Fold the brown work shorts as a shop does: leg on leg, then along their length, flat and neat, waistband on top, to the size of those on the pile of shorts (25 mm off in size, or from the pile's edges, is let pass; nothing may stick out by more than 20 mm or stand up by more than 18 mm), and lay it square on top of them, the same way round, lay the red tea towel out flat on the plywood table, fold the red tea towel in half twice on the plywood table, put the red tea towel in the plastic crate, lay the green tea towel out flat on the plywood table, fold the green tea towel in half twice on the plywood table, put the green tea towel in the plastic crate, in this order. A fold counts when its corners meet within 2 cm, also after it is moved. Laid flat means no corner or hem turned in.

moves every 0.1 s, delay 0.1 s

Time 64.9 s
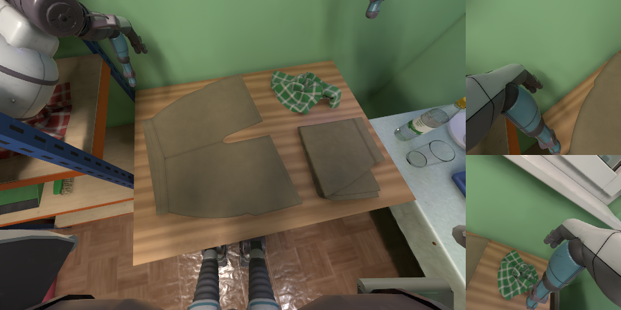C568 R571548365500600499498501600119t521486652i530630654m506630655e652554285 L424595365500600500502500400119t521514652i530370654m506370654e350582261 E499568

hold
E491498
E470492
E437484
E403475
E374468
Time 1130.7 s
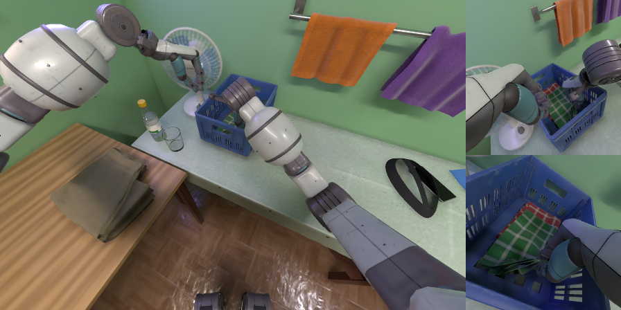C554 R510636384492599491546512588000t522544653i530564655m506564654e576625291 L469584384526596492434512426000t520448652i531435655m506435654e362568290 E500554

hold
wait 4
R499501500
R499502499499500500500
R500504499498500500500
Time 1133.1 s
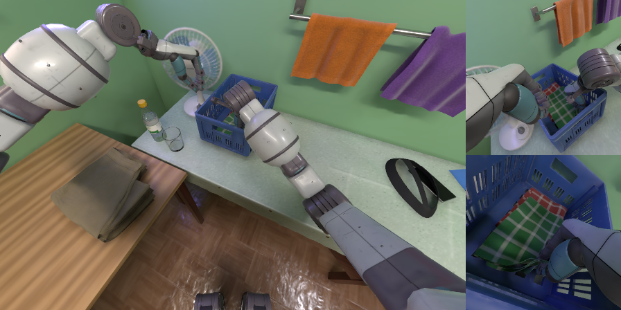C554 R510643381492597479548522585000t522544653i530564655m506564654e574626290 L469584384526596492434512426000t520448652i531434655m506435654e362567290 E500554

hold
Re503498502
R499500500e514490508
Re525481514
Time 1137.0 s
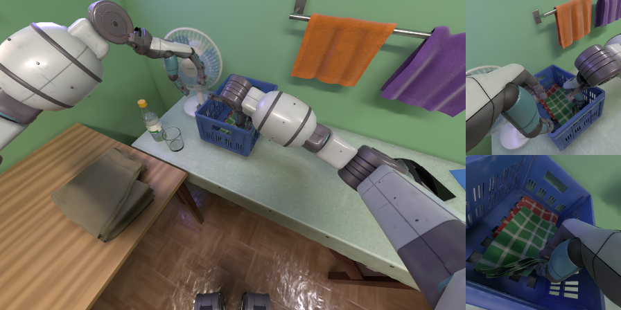C554 R512635383498599485549514586000t522544653i531564655m506564654e596599307 L466582383528596492433514427055t520480653i530405656m506404655e360567288 E500554

R497479508507498501500 L495494498
R498479509507498501500 L494494498500501499500
R498479509507499501500 L494494498501501499500
R498480509507499501500e505492503 L495495498
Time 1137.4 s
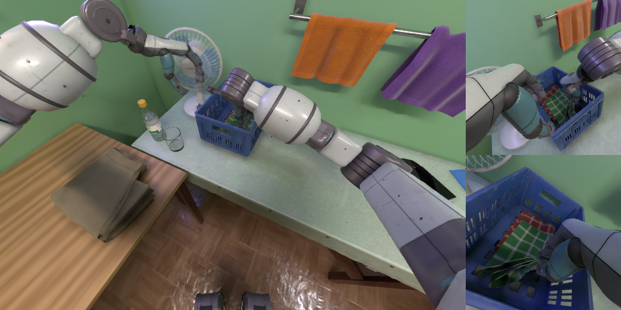C554 R510627387495600495547507588000t522544653i531564655m506564654e597597308 L464580382530595492433515427060t521482653i530402655m506402655e359567287 E500554

R499480509508499501500e505491503 L495495497500500498500
R499478510508499501500e505492503 L495494498
R499479510507499501500e503493503 L495494498500501498500
R500480511505499501500 L496495498
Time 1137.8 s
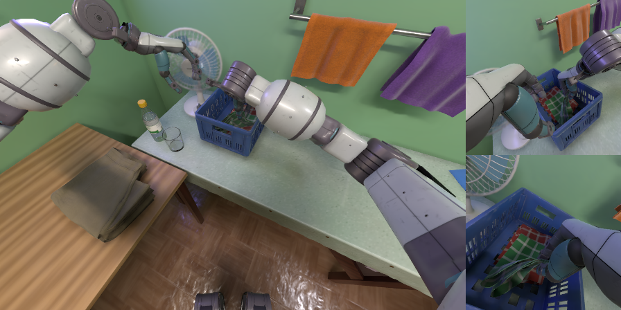C554 R510619391494600505545498589000t522544653i531564655m506564654e598594309 L462577381532594493433517427060t521482653i529402655m506402655e357566285 E500554

R501481512505498501500 L496494498
R501481513505498501500 L496495498500500499500
R501481513505499501500 L496494499500500498500
R501481513505499501500 L495494499501500498500
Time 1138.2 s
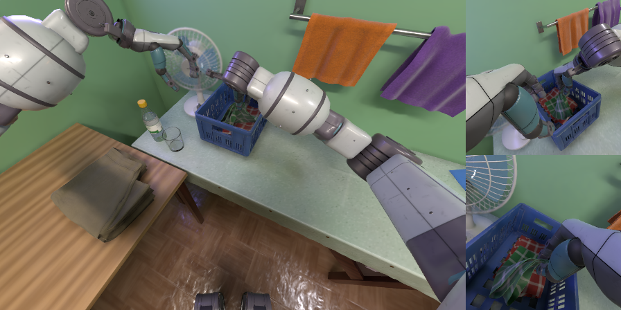C554 R510611396492599512543492590000t522544653i530564655m506564654e599591310 L460575381533594493433518428060t521482653i529402655m506402655e356566283 E500554

R501482513505499500500 L495494498
R502481512505499500500e503489505 L496494498501500499500
R502480511505499500500 L497494498500500498500
R503480510505498501500 L496494499500499498500
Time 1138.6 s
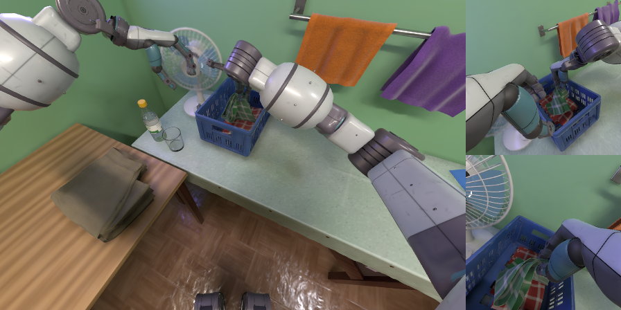C554 R510603402492598519542486590000t522544653i530564655m506564654e599587312 L459573380535593494433520428060t521482653i529402655m506402655e355565282 E500554

R502480509504498501500 L496494499
R502479508504499501500 L496494498501499499500
R501478508504499501500 L496494498
R502479508504499501500 L496494498501499498500
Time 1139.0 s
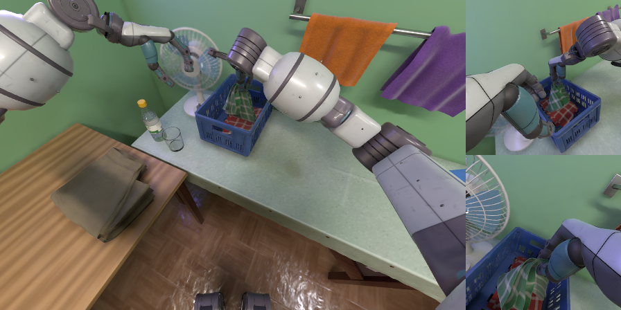C554 R511594406490597524540481590000t522544653i531564655m506564654e600584313 L457570379537593495435522428060t521482653i529402655m506402655e353565280 E500554

R502478507504499500500e503488504 L497493499
R502478506503499500500 L497493499501500498500
R501476504503498501500 L497492499
R501478503503498501500 L496493499501499499500
